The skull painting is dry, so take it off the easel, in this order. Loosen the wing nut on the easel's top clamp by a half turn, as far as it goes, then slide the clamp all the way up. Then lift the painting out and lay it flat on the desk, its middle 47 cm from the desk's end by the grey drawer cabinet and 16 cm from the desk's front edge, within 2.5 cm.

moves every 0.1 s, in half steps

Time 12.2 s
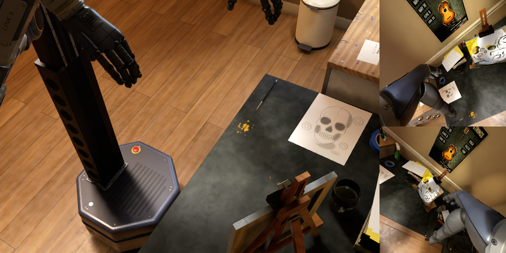C551 R447653418500600500585500447096t515488623i521606624m504606625r487607622l472604602e377656403 L524670479500600500415500553096t515512623i521394624m504394625r487393622l472396602e505663558

R499498504 L499498504
hold
Ri501500500r500489501l500498501
Ri502500500m501500500r500458494l502476507
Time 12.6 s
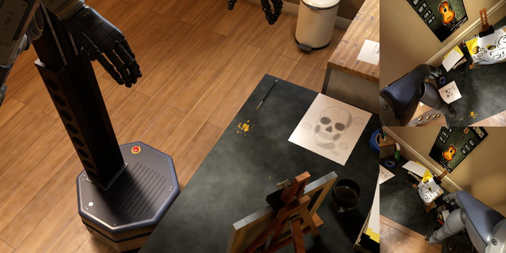C551 R447653418500600500585500447096t515488623i521606624m504606625r487604622l472604603e377656403 L524670479500600500415500553096t515512623i521394624m504394625r487393622l472396602e505663558

Ri502500500m502500500r502437467l506446496 L497500501
Rm502500500r503449447l507439468
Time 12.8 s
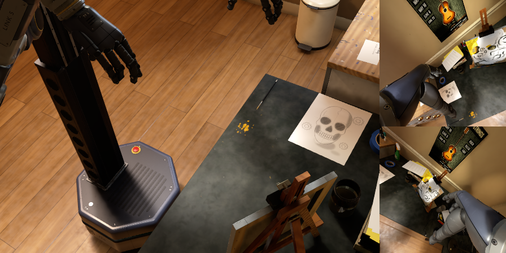C551 R447653418500600500585500447096t515488623i523605624m505606625r488562613l474577609e377656403 L524670479500600500415500553096t515512623i521394624m504394625r487393622l472396602e505663558

Rr502477457l505462455
Rl501489465
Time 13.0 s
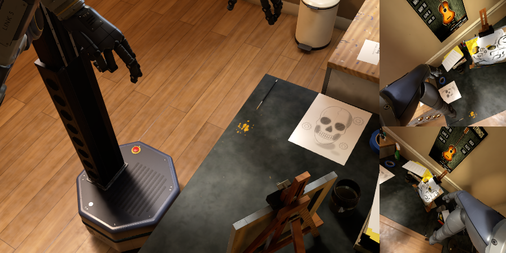C551 R447653418500600500585500447096t515488623i523606624m506606625r490539574l479538577e377656403 L524671479500600500415500553096t515512623i521394624m504394625r487393622l472396602e505663558

Rr500500496l500500486
Rt500501500i501498501m500499500r500501495l500501494
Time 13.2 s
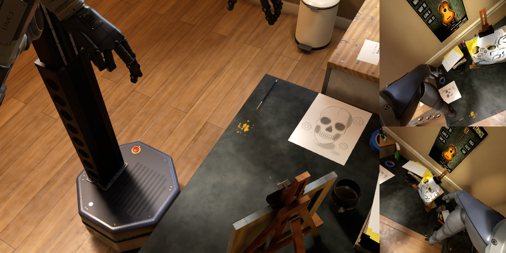C551 R447653418500600500585500447096t515488623i523606624m506606625r490539571l478538564e377656403 L524671479500600500415500553096t515512623i521394624m504394625r487393622l472396602e505663558

R506506500499500497500t500509501i500488501m500491500e494500500 L500498506
R518514495496502494500t500511501i500486501m500488500e483494501 L503498509500498500500
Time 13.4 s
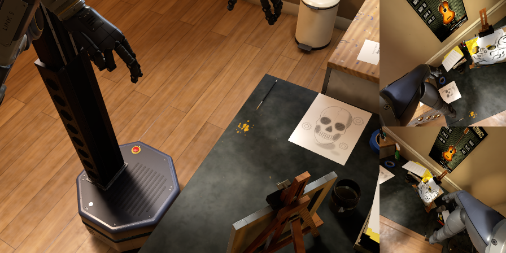C551 R448654418501600500585499447096t515490624i524601626m506604625r490540567l478539561e376656403 L524671479500600500415500553096t515512623i521394624m504394625r487393622l472396602e505663558

R532526492490504491500t500514501i500489500m500488500e479492501 L506498515500496500500
R546536488485504487500t500512500i500490499m500488500e481500500 L508498520500496500500
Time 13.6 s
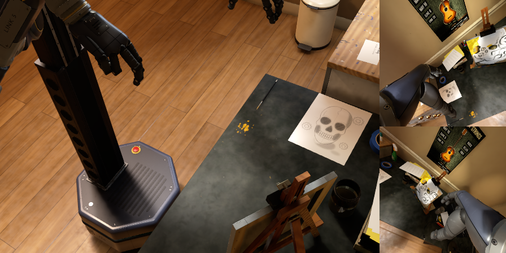C551 R450656417503600498584497446082t515497624i523593626m506596625r490540566l478539560e373655403 L525670480500600500414500552096t515512623i521394624m504394625r487393622l472396602e505663559

R558544483484504484500t500513500i500489500m500488500e494514498 L511500523500494500500
R568550480481506481500t500513500i500488500m500488500e509528497 L515500526500494500500
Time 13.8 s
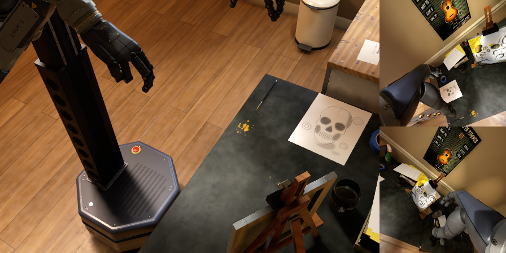C551 R458661414509599491583487445064t515507624i523585625m506587625r490540566l478539560e372656403 L526670482500600501413500550096t515512623i521394624m504394625r487393622l472396602e505663560

R573554477480506479500t500513500i500488500m500488500e524542497 L518500527498494499500
R575554478480506477500t500510500i500488500m500488500e535556497 L518498529498494499500
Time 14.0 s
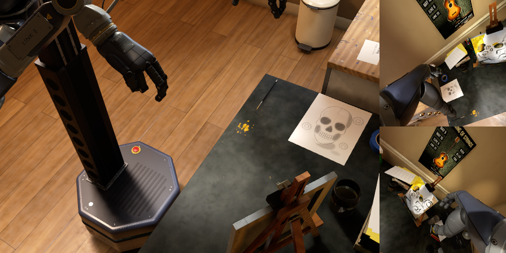C551 R466667411515597483580477444049t515515624i523577625m506580625r490540566l478539560e374660403 L528671485500600500412500548096t515512623i521394624m504394625r487393622l472396602e506664562

R576552481478508476500t500509500i500488500m500488500 L517498531500492500500
R575552483476508475500t500509500i500488500m500488500 L517498531500492500500
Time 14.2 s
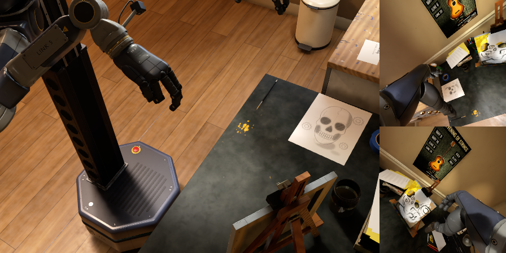C551 R475673408523594475576467444035t515521624i523570626m506572625r490540566l478539560e378666403 L530670488500600500411500545096t515512623i521394624m504394625r487393622l472396602e506664565

R574552480475508475500t500510500i500495500m500490500 L517500533500492500500
R576552481473508472500t500509500i500496500m500495500 L517498533500492500500
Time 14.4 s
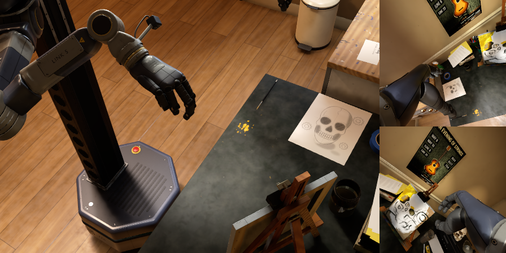C551 R483679405530589466571455446023t515526625i523564626m506565626r490540566l478539560e382671403 L533670491500600500410500543096t515512623i521394624m504394625r487393622l472396602e506665567

R577552483471508472500t500504500i500498500m500497500e542550512 L520498534500490500500
R578554486471510472500t500500499 L522500537500490500500
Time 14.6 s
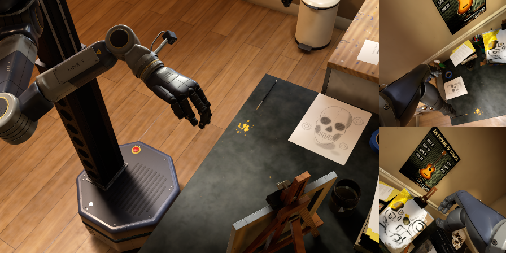C551 R492684402537582456564443449017t515531625i523563626m506563626r490540566l478539560e386677404 L535670495500600500408500539096t515512623i521394624m504394625r487393622l472396602e506665569

R577554489470510469500t500505499i500496499m500496499r500500499l501500498 L523500539500490500500
R578556494469510467500t500501500i500499500m500499500r501500500l501500500 L524498542500490500500e500498527
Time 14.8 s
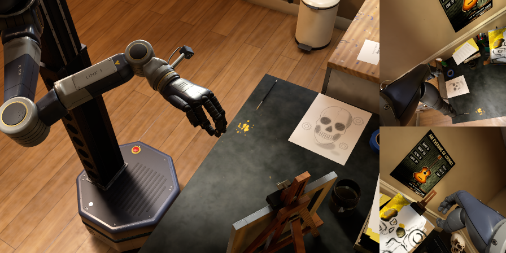C551 R501690400543572446556431453015t515531624i523561625m506561625r490540566l478539560e392683407 L538671499500600500407500536096t515512623i521394624m504394625r487393622l472396602e506666571

R575558497465510465500r501500500 L526498544500490500500
R571560502465512465500r500500501e572554549 L523498545501488498500
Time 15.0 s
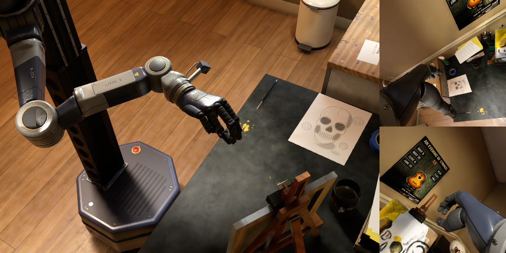C551 R507694399548563438548423458013t515533624i524560625m506561625r490540566l479539559e399690411 L540670502500600500406500533096t515512623i521394624m504394625r487393622l472396602e505665575

R560556509467510466500i500501500r499500500e574542551 L520500542500488500500
R549546512472508470500 L520498536500490500500
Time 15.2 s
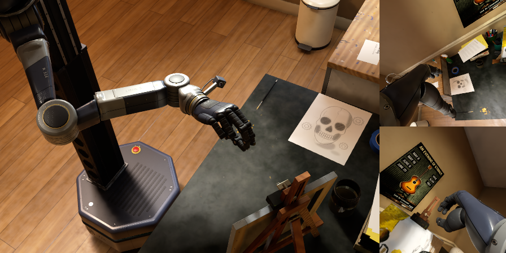C551 R517701399552544427533411470014t515532624i523561625m506561625r490540566l479539560e407695416 L544670508500600500404500528096t515512623i521394624m504394625r487393622l472396602e505665578

R534534511478506478500 L515498526502494501500
R520524509484504484500 L506498519500496500500
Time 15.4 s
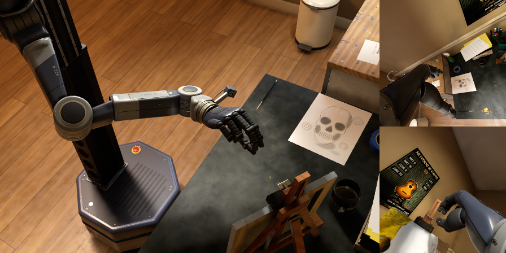C551 R521705400554533422525406477015t515532624i524561625m506561625r490540566l479539560e413698421 L546671511500600500403500525096t515512623i521394624m504394625r487393622l472396602e505665579

R507514504490502491500 L501498511
R501506503 L499498504501498498500
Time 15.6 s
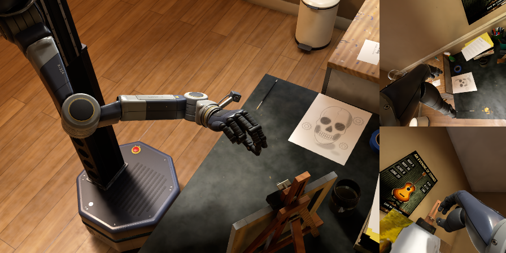C551 R523706400554528421521404480015t515532624i524562625m506561625r490540566l479539560e415699424 L547671512500600500403500524096t515512623i521394624m504394625r487393622l472396602e505666580

R497500501499502497500 L497498501
hold
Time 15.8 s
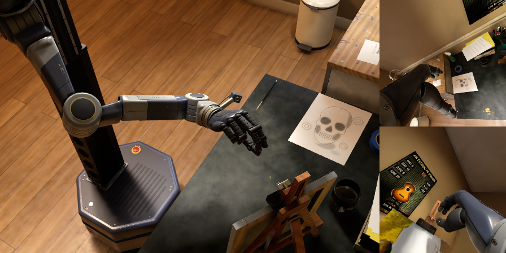C551 R523707400554527420520404481015t515532624i524562625m506561625r490540566l479539560e416699425 L547670512500600500403500524096t515512623i521394624m504394625r487393622l472396602e505666580

hold
hold
hold
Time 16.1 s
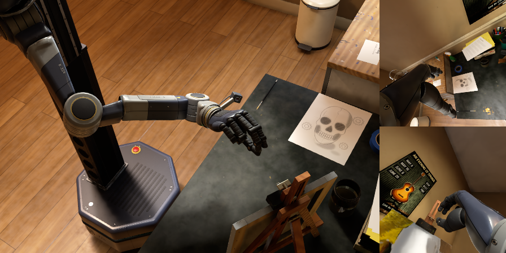C551 R523707400554527420520404481015t515532624i524562625m506561626r490540566l479539560e416699425 L547670512500600500403500524096t515512623i521394624m504394625r487393622l472396602e505666580

hold
R494498500 L494498500
L492496499
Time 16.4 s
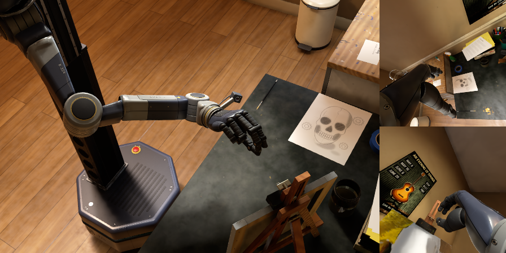C551 R523707400554527420520404481015t515532624i524562625m506561626r490540566l479539560e416699424 L547670512500600500403500524096t515512623i521394624m504394625r487393622l472396602e505666580

R496498501 L494498500
hold
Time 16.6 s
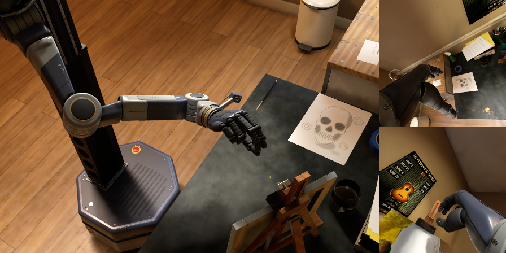C551 R523707400554527420520404481015t515532624i524562625m506561625r490540566l479539560e416699424 L546670512500600500403500524096t515512623i521394624m504394625r487393622l472396602e505666580

hold
R509500480 L497498501
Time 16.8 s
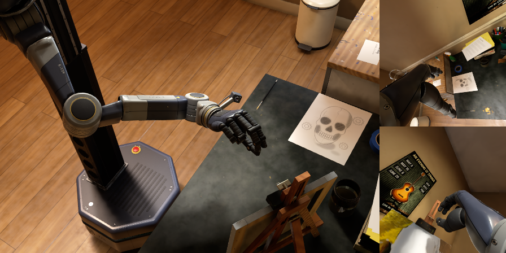C551 R523707400554527420520404481015t515532624i524562625m506561625r490540566l479539560e416699424 L546670512500600500403500524096t515512623i521394624m504394625r487393622l472396602e505666580

R520504458
R528506442
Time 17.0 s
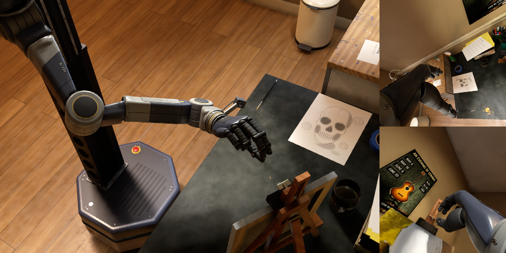C551 R526707394554527420520404481015t515532624i524562625m506561625r490540566l479539560e417698425 L546670513500600500403500524096t515512623i521394624m504394625r487393622l472396602e505666580

R531506437
R530504440
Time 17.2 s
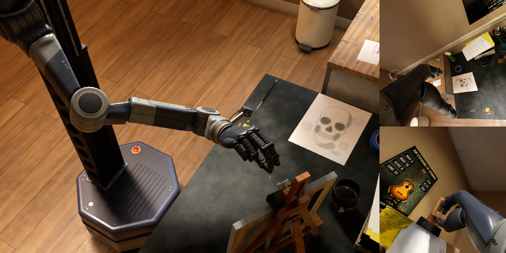C551 R530708387554527420520404481015t515532624i524562625m506561626r490540566l479539560e421697427 L546670512500600500403500524096t515512623i521394624m504394625r487393622l472396602e505666580

R524504451
R516504463
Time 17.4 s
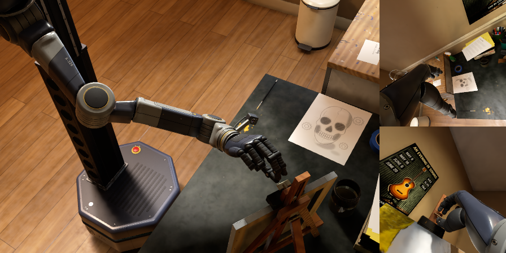C551 R533709382554527420520404481015t515532624i524562625m506561625r490540566l479539560e424696429 L546670512500600500403500524096t515512623i521394624m504394625r487393622l472396602e505666580

R509500473
R504498482
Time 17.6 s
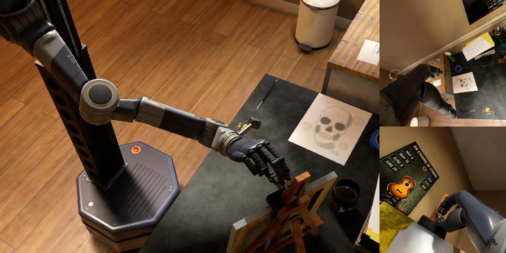C551 R534709379554527420520404481015t515532624i524562625m506561625r490540566l479539560e426695431 L546670513500600500403500524096t515512623i521394624m504394625r487393622l472396602e505666580

R501498490
hold
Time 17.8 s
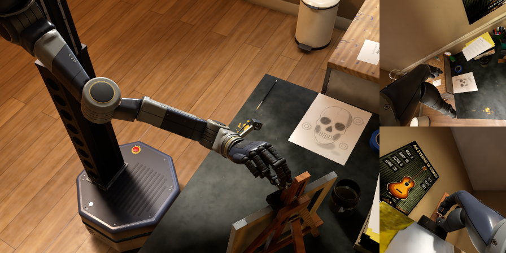C551 R534709378554527420520404481015t515532624i524562625m506561625r490540566l479539560e427695432 L546670513500600500403500524096t515512623i521394624m504394625r487393622l472396602e505666580

hold
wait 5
R493500502
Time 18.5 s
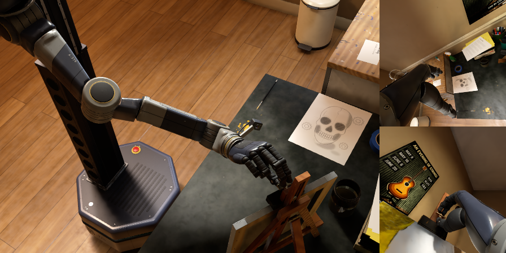C551 R534709378554527420520404481015t515532624i524562625m506561625r490540566l479539560e427695433 L546670513500600500403500524096t515512623i521394624m504394625r487393622l472396602e505666580

hold
R496498501
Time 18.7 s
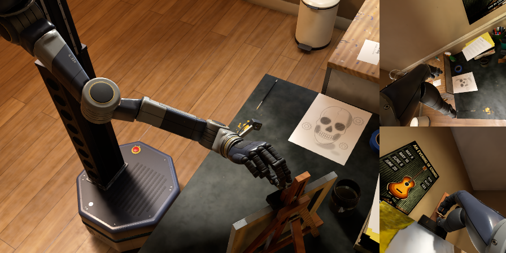C551 R534710378554527420520404481014t515532624i524562625m506561625r490540566l479539560e427695432 L546670513500600500403500524096t515512623i521394624m504394625r487393622l472396602e505666580

hold
Rt500504500i500496500m500495500
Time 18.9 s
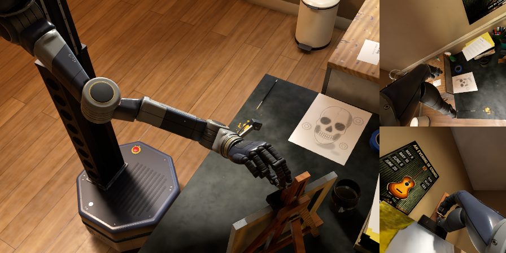C551 R534710378554527420520404481014t515532624i524562625m506561625r490540566l479539560e427695432 L546670513500600500403500524096t515512623i521394624m504394625r487393622l472396602e505666580

Ri500495500
R496498499t500505500i500495500m500494500
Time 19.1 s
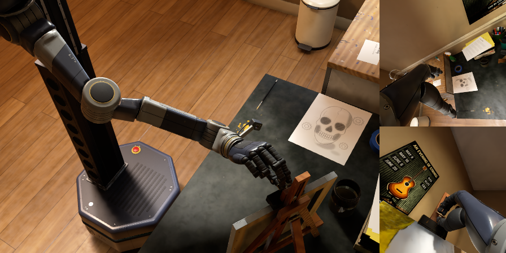C551 R534710378554527420520404481008t515535624i524559626m506558626r490540566l479539560e427695432 L546670513500600500403500524096t515512623i521394624m504394625r487393622l472396602e505666580

Rt500504500i500495500m500494500
R496498501t500504500i500495500m500494500
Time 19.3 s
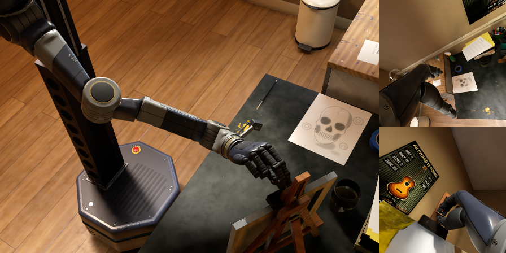C551 R534710378554527420520404481003t515537624i524556626m506555626r490540566l479539560e427695433 L546670513500600500403500524096t515512623i521394624m504394625r487393622l472396602e505666580

Rt500504500i500494500m500499499
Rt500501499i500498499m500498498
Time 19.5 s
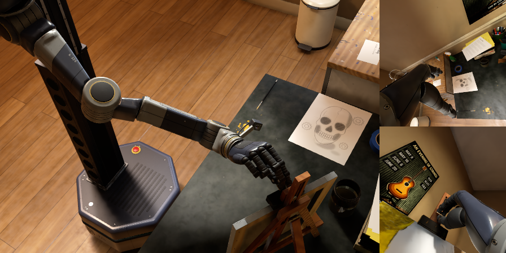C551 R534709378554527420520404481001t515538625i524555626m506554627r490540566l479539560e427695433 L546670513500600500403500524096t515512623i521394624m504394625r487393622l472396602e505666580

Rt501512496i498494497m500493496r500500498l500500498
Rt502523490i497488494m499487494r500500497l500500497
